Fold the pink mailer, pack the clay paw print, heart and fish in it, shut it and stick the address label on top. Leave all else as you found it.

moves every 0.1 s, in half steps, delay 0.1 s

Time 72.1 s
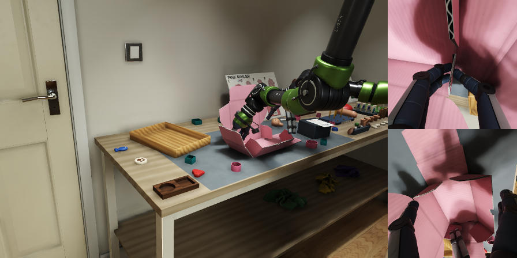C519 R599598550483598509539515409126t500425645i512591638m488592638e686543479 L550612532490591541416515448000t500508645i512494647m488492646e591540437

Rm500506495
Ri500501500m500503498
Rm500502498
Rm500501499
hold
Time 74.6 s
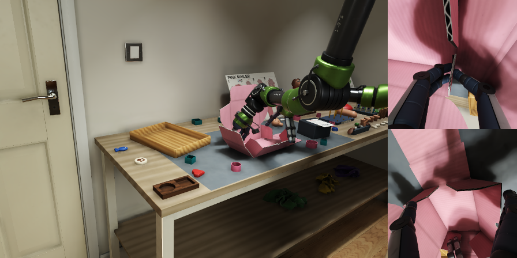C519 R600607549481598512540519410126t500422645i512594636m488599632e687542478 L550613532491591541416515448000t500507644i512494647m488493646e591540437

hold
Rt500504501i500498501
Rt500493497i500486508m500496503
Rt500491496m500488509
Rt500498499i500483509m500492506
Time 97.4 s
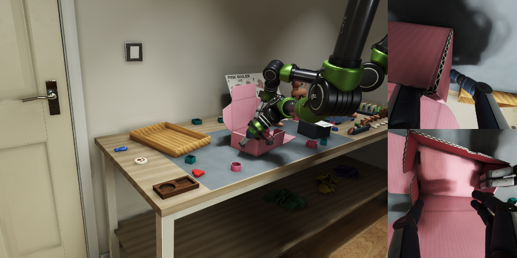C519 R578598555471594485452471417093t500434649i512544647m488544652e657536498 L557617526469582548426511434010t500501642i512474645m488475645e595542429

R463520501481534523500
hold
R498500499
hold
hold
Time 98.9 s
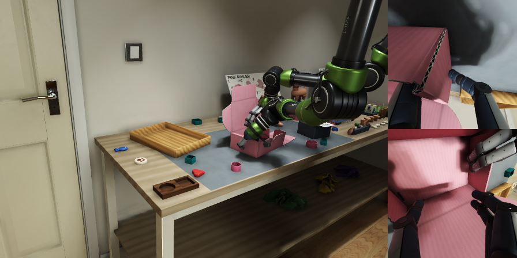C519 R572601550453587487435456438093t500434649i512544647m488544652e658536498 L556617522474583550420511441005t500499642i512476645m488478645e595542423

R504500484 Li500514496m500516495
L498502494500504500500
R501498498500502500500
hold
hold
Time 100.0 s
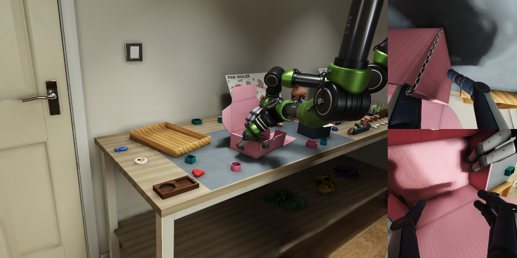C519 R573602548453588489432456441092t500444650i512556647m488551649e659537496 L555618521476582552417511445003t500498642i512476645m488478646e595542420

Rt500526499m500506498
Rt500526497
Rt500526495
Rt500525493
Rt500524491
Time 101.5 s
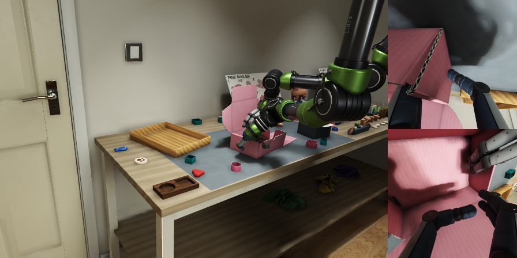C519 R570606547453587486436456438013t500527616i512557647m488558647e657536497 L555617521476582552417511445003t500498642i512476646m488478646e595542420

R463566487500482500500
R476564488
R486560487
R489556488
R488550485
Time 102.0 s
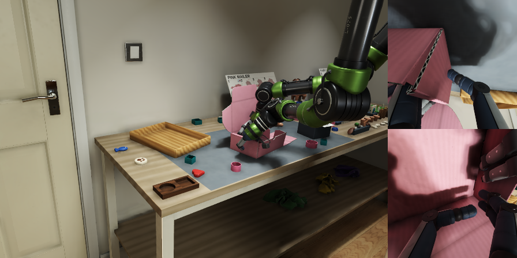C519 R564619545455587482442455432013t500527616i512557647m488558647e649531501 L555617521476582552417511445003t500498642i512476645m488478646e595542420

R485540483
R488530485
R493524489
R498520494
R499518498i500502500
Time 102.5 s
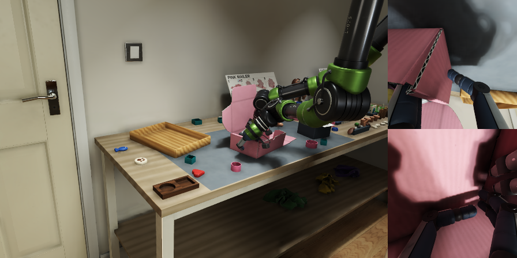C519 R561626542455587482442455432012t500527616i512556647m488557647e642528503 L555617520476582552418511444003t500498642i512476645m488479646e595542420

R501514498500500500500i500503500m500502500
Ri500503500
Rm500501500
Rt500498502
Rt500496503
hold
Lt500490495i500511496m500512496
L504502501500494500500t500497498i500504499m500504499
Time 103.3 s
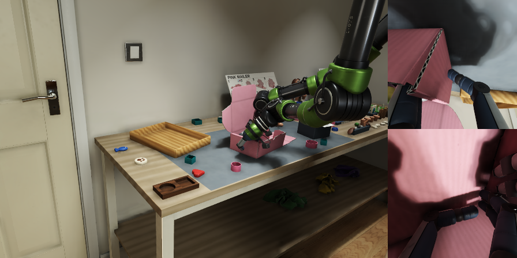C519 R561627543455587482442456432012t500528614i512558646m488558647e641526504 L555617520476582552418511444003t500498642i512477645m488479646e595542421

L509500502500488500500t500501500i500499500m500499500
L514500505500482500500t500502500i500498500m500498500
L514498507500480500500t500503500i500496500m500497500
L515496509500480500500t500503499i500495500m500496500
L515494509499480498500t500518500i500491500m500491500
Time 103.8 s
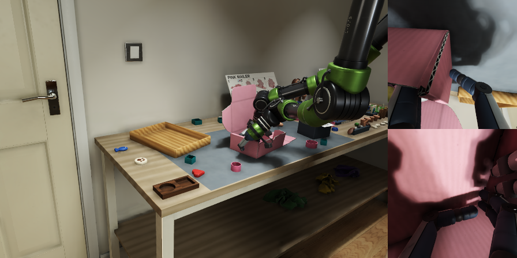C519 R561627543455587482442456432012t500528615i512557646m488557647e641526504 L556617520472582550422511438010t500503644i512475646m488477646e595542423

L516488504500486494500t500522501i500494501m500494501
L514478496501492489500t500525501i500498501m500498501
R501512496 L510472491502498485500t500511501i500503501m500503501
L507462488503502479500t500502501i500506500m500506500
L504430491497508455500t500496501i500507500
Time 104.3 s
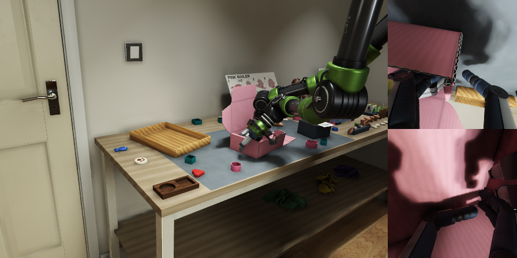C519 R561627543455587482442456432012t500528615i512557646m488557647e641526504 L559615521471583547429514432042t500529645i512469647m488471647e595542424

L501402496490516432500m500503500
L511404518488526429500m500501500
L522428536489534441500
L523460533492530463500
L514482521
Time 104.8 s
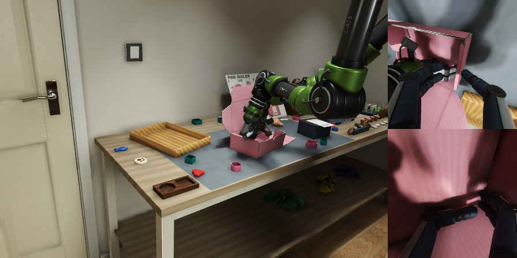C519 R561627543455587482442456432012t500528615i512557646m488557647e641526504 L562600522509589544431537438033t500525646i512475647m488476647e593542425

hold
hold
L500498500
hold
hold
L499504502500498500500
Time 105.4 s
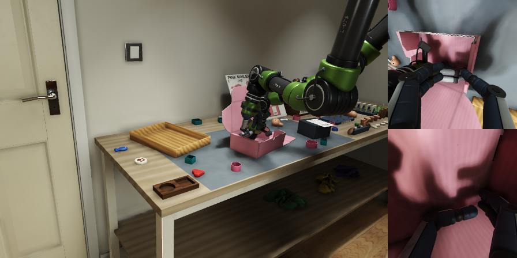C519 R561627543455587482442456432012t500528615i512557646m488557647e641526504 L564597524520589541429542443033t500525646i512476647m488476647e591541429

L497510505
L497514505
L497518505
L499520502
L500520500
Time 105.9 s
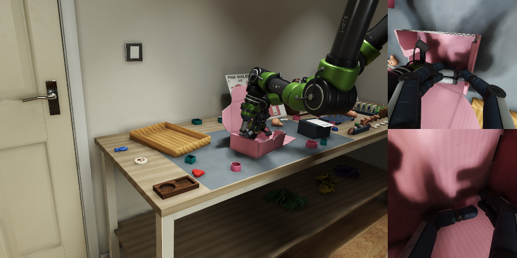C519 R561627543455587482442456432012t500528615i512557646m488557647e641526504 L564600525519589541430542442032t500525646i512476647m488476647e591541430

L499522498t500502500
L499526498
L499528498t500506501
L501530496t500509502
L501526496t500512503
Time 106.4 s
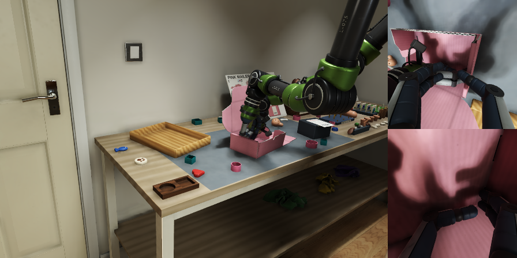C519 R561627543455587482442456432012t500527615i512557647m488557647e640526504 L563602525519589541429541442025t500517643i512476647m488476647e591541431

L501524496t500515504
L501522496497500497500t500517505
Lt500519505
Lt500521506
Lt500523506
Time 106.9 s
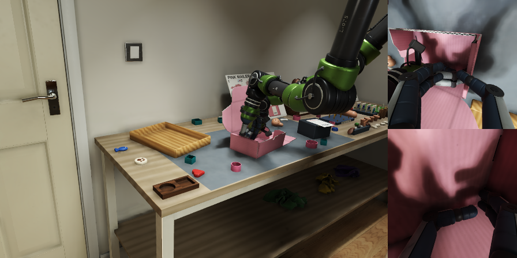C519 R561627543455587482442456432012t500527615i512557647m488557647e640526505 L563603526518590541429541442024t500517642i512476647m488476647e591541431

Lt500525506
Lt500526505
Lt500527505
Rt500484517i500496500m500497500 L498522492t500528505
R501512498t500457531i500488500m500489500 L500510494t500529504
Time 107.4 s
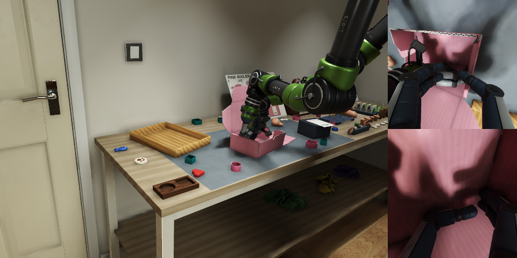C519 R561627543454587482442456432012t500527615i512557647m488557647e640526505 L564602526518590540429540442026t500519644i512476647m488476647e591541432

R500512500i500488500m500489500 L501496496t500530504
Rt500466518i500501500m500489500 L499484496t500530503
R504514507m500489500 L496472493t500528502
R509502512m500489500 L491474490499500498500
R517484516m500488500 L489480488
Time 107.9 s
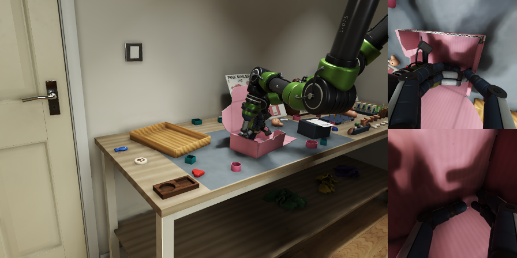C519 R560626542454587482442455431016t500514629i512553647m488542647e640526504 L565598526519589541430542442041t500534648i512476647m488476647e591541432

R528460522m500488500 L489488488t500513499
R538436525m500488500 L494486493t500489499
R543418530m500487500 L499482496t500479498
R545406531m500487500 L504478499t500480498
R549406539t500498501i500499500m500498499 L506476498t500488498
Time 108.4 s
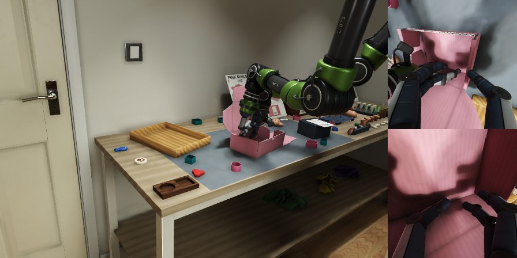C519 R565615548455587482442455432036t500486645i512555646m488524647e649531502 L562595525520589541430542442042t500534647i512476647m488476647e591541430

R555416545t500509497i500490501m500495498 L506476498
R560424555t500499500i500496500m500496499
R564432556i500490500 Lt500499500
R572448547495504495500i500489500m500497501
R580462537492508492500i500488500m500497501 L502498499
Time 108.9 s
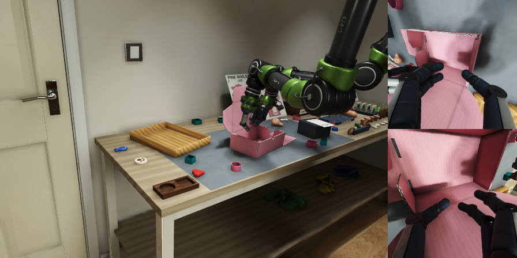C519 R576599557455587482442455432029t500486645i512547647m488517646e658535501 L563592525520589541430542442033t500526645i512476647m488476647e591541430

R584474530489512488500i500488500 L502498499
R586480527488514487500i500488500
R584482530488516487500i500488500
R581482533488516487500i500488500
R578482535488516485500i500487500
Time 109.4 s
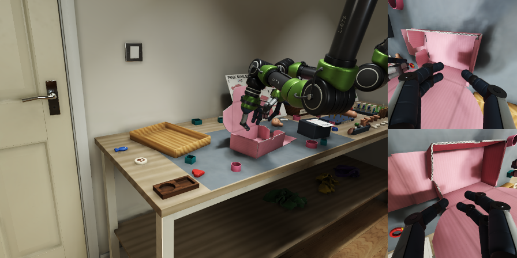C519 R593594564459589479433455441020t500484645i512529647m488515647e663536502 L563592525520589541430542442033t500526645i512476647m488476647e591541430

R574486538488516487500i500487500
R569498544t500507498i500496498m500495498
R567512549496506493500t500515494i500492496m500489495
R566524553t500501500i500498500m500499500
R561526552t500494502i500498501m500504501
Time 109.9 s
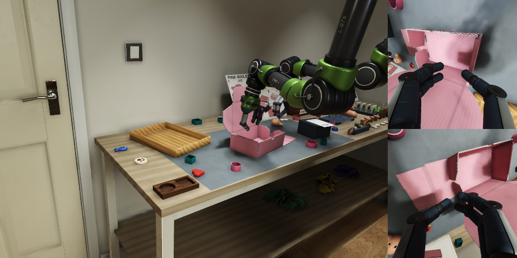C519 R607594573464590476425457449002t500493642i512516645m488508644e665536507 L563592525520589541430542442033t500526645i512476647m488476647e591541430

R544520540
R525512523i500499501m500504501
R510504508
hold
hold
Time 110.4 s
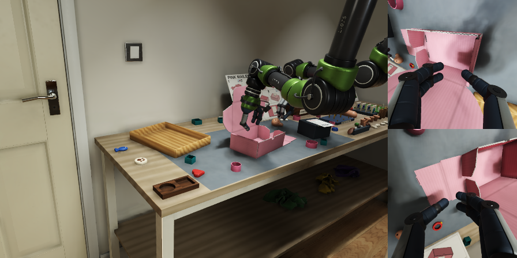C519 R614597579465591476425457449013t500484645i512515647m488514646e667535510 L563592525520589541430542442033t500526645i512476647m488476647e591541430

hold
hold
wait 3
R510518514490486515500 L509500520499476488500
R520536530478472528500 L519500542500454475500
R528550542470462537500 L526502561498438469500
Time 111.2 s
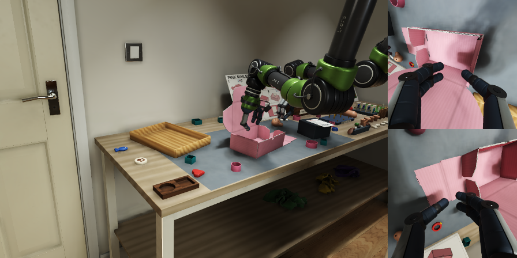C519 R614598580463589473428454448013t500484645i512515647m488514646e667534511 L564592526520589542435544438033t500526645i512476647m488476647e591541431

R529554548468460537500 L530504567498434469500
R530562544475468529500 L532534560498448478500
R529570532 L535574549498468486500
R523560517 L528612530
L516630512
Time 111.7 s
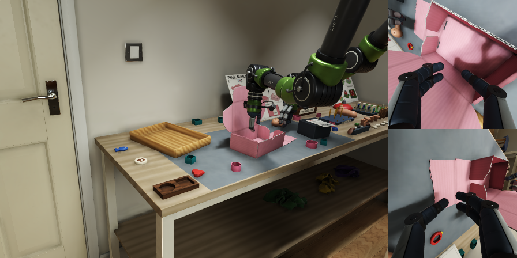C519 R619611588455573449452432445013t500484645i512515647m488514646e665523531 L570599539518586548468551420033t500526645i512476647m488476647e588539442

L506608500
R503504495 L501566496
hold
L499508496
hold
